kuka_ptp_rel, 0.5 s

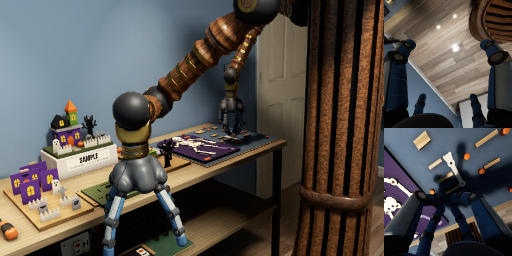R joints 56 103 -146 120 68 -35 -108, 474 -396 73, 1 0 -100, -100 5 -1, 29, tips 0 -24 179, 24 0 179, 0 24 179, -25 0 179. L joints -2 51 105 127 -50 -102 -35, 217 618 127, 0 0 -100, 0 -100 0, 195, tips 0 110 179, 110 0 179, 0 -110 179, -110 0 179. Torso joints 480. Base. Camera -286 1164 559, 52 -81 -26, -85 -53 -4

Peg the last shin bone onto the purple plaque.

R: PTP_REL {A1 5.18, A2 -1.13, A3 -0.07, A4 -3.33, A5 3.07, A6 0.55, A7 -35.51}
R: GRIP(28.9)
L: PTP_REL {A1 0.00, A2 0.00, A3 -0.01, A4 -0.07, A5 -0.02, A6 0.04, A7 0.06}
